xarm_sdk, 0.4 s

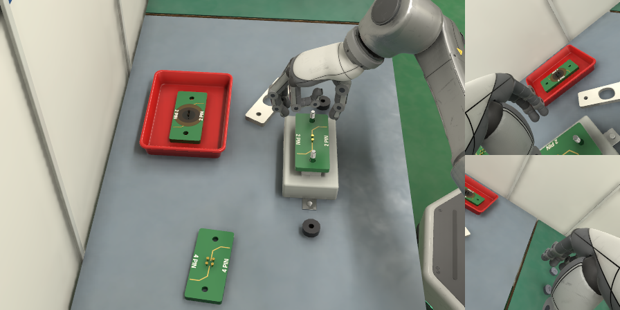R 508 -107 224, 0 0 -100, 100 0 0, 104, tips 9 -10 133, 25 112 135, 7 113 135, -11 113 131. L 588 269 119, 1 -1 -100, -100 -9 -1, 63, tips 12 -11 134, 26 -89 135, 7 -90 136, -11 -44 67. Camera 548 1048 883, 14 -64 -75, -98 -21 0
right.set_servo_cartesian([508.0, -106.6, 224.2, -179.9, 0.1, 90.0])
right.set_gripper_position(850)
right.move_thumb(8.8, -10.0, 133.1)
right.move_index(24.9, 112.3, 134.9)
right.move_middle(6.5, 112.7, 135.3)
right.move_ring(-11.4, 113.1, 131.3)
left.set_servo_cartesian([587.5, 269.1, 118.8, -179.4, -0.4, -84.9])
left.set_gripper_position(516)
left.move_thumb(12.0, -10.6, 133.9)
left.move_index(25.8, -89.3, 135.4)
left.move_middle(7.5, -90.2, 135.7)
left.move_ring(-10.7, -43.7, 67.2)

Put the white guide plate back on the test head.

right.set_servo_cartesian([509.0, -106.6, 223.7, -179.9, 0.1, 90.0])
right.move_thumb(8.8, -9.9, 133.1)
left.set_servo_cartesian([636.0, 197.2, 120.6, -179.6, -0.4, -99.4])
left.set_gripper_position(506)
left.move_thumb(12.1, -11.9, 133.9)
left.move_index(25.8, -89.6, 135.4)
left.move_middle(6.5, -90.0, 135.7)
left.move_ring(-11.3, -43.2, 70.5)
